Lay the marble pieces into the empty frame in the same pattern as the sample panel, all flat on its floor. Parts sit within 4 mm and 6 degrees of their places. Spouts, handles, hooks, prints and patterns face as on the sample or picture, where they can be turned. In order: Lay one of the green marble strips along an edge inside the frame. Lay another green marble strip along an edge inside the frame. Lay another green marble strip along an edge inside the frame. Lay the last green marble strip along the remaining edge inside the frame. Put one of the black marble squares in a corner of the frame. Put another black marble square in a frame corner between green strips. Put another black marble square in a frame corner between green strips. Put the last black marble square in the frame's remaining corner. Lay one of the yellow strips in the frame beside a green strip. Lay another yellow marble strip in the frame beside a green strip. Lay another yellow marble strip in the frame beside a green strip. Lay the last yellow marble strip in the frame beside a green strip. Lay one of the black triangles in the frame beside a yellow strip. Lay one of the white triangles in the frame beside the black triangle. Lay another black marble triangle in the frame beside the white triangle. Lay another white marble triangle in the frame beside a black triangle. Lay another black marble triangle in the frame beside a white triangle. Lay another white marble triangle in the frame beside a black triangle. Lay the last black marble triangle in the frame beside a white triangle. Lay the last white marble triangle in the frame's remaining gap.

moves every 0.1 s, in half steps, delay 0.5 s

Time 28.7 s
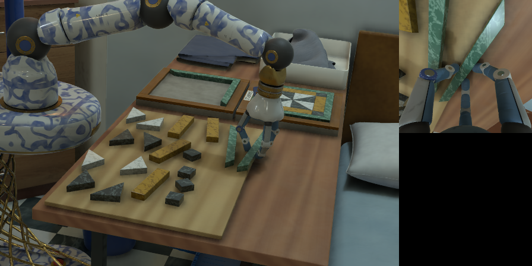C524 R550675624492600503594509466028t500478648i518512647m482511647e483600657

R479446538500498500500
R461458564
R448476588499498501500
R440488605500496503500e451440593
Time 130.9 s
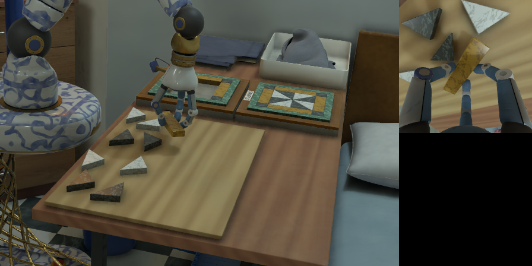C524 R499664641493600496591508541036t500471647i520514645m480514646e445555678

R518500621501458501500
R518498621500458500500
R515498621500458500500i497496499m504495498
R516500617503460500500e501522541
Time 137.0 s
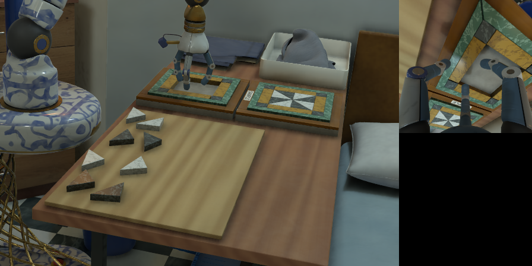C524 R507663708500600500523500597083t500450650i543525650m458525650e439558694

hold
R495500490500506500500t500505500i498499500m503498500
R489500479500514500500t500513500i493496500m508496500
R481500461500526500500t500513500i490494500m511494500
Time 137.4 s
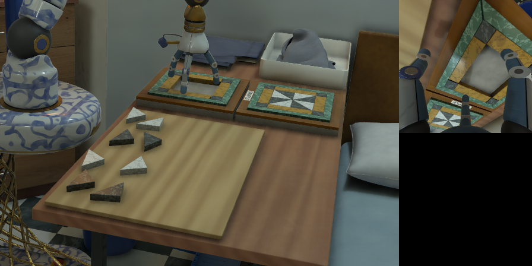C524 R507663708500600500523500597142t500419647i570541647m430540647e439558694

R472500445500536500500t500510500i490494500m510494500
R465500431500544500500t500506500i491495500m510494500e473480479
R461500421500550500500t500504500i491495500m510494500e472480477
R459500420499554501500t500504500i490494500m510494500
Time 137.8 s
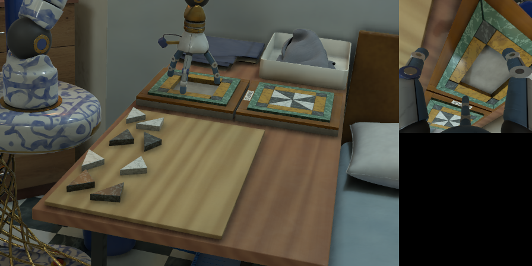C524 R507663707500600500525500597142t500419647i570541647m430540647e438557694

R458500419499554501500t500505500i491494500m510494500
R458502419499554501500t500507500i491494500m510494500
R460502419499554501500t500508500i490494500m510494500
R460500419499554501500t500508500i490495499m510494496
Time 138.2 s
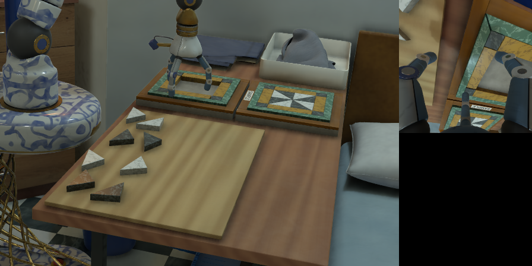C524 R500663694501600501553499585115t500434647i557533647m444532647e432552688

R459500420499554501500t500508500i490495495m510494492
R458500419499554501500t500509500i489494490m510494488e483490477
R459502417499554501500t500508500i489494487m507496492
R460502419499552501500t500511494i496498494m504498494
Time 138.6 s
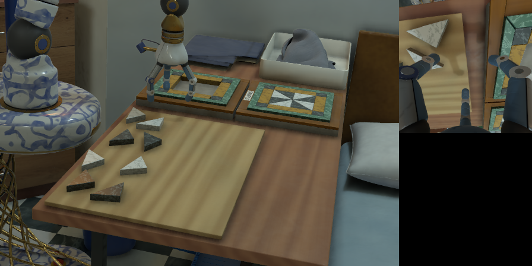C524 R491663676500600501583499556093t500441647i546526647m456525647e428548680

R460502419499552501500t500512490i497498494m503499496
R461508421497552500500t500512488i498499498
R462518425497550500500t500509494m502499498
R468530437499542501500t500504501i494497497m505497498
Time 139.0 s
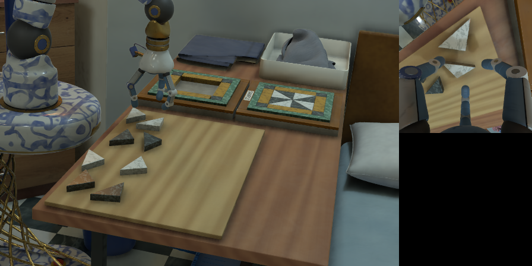C524 R482664658500600501598500518066t500451647i533519640m469518637e424545674

R478536450499532501500t500498501i500500499m500500501
R486532471499520501500t500500497m499500501
R494522486499508499500t500501498i499499500m501499500
R497512494499502499500t500502497i501500501m498501500
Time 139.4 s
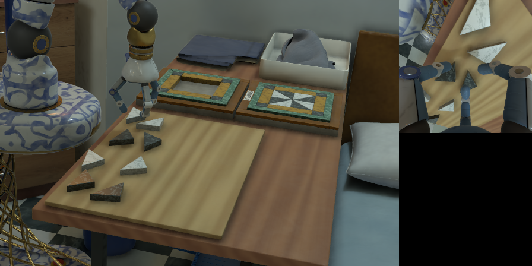C524 R473665640501600501598500478049t500466636i528516633m473516632e424545669

Rm499501500
Rt500500498
Rt500500499
hold
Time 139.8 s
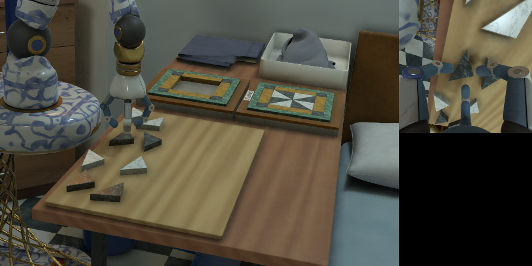C524 R468672631500600501591500458046t500467635i526516632m474515633e432548669

hold
R500508500
R500514497
R500516497
R500512500t500502500i498499500m502499500
R500506500t500507500i493496500m507496500
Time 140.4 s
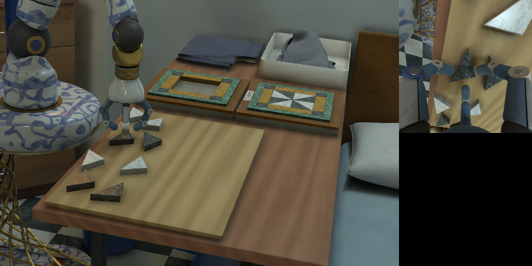C524 R468673630500600500591500458046t500469633i527515633m473516632e432548669

R500502500t500511500i490494500m510494500
Rt500511500i490495500m510494500
Rt500502499i498499499m501499499
Rt500503497i496497496m504497496
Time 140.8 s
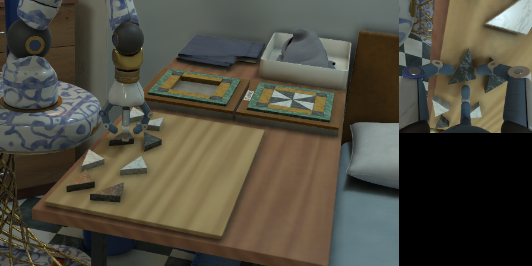C524 R468676630500600500591500458046t500469633i527515633m473516632e436549669

Ri495497495
R500496500m505497496
R500490500t500504498i494496496
R500482500e488494508
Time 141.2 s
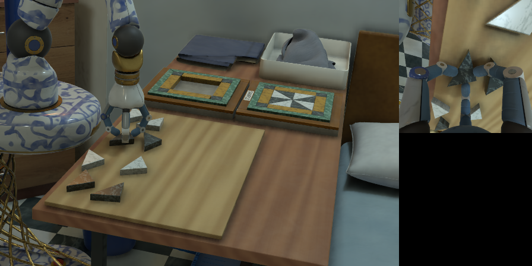C524 R468676630500600500591500458033t500476634i521512634m479513634e436549669

R503472503e478492510
R514460515500502500500
R526456531500506500500
R540466555500510500500
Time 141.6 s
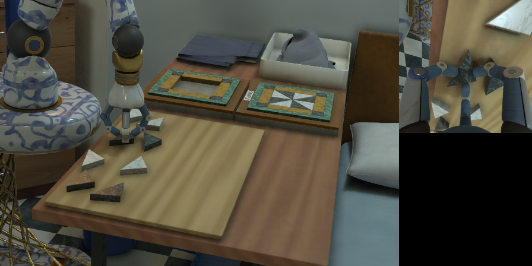C524 R468676630500600500591500458033t500476633i521512633m479512632e435549669

R549480577500514503500
R556492593500516503500
R558498600500518500500e512520562
R558500603501518499500e512524565
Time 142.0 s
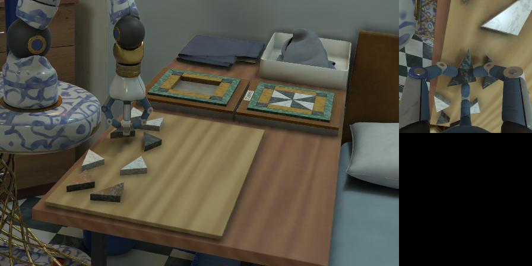C524 R470669632501600500590499457033t500476633i521512633m479512632e428546671

R558500603501518499500e513526563
R558500603501518499500e515530562
R556500605501516499500e513534560
R556500605501518499500e516536557
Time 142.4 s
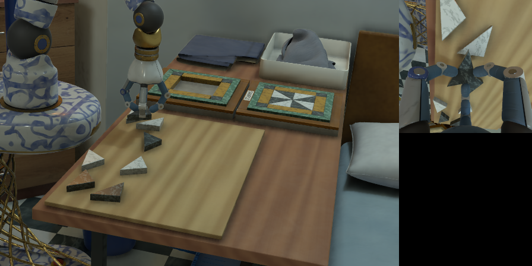C524 R481665650499600499585500447033t500476633i521512633m479512632e429549682

R558500603501518499500e518540554
R558502603503518500500e520544553
R559502605503518500500e522548550
R558500603501518499500e524550546
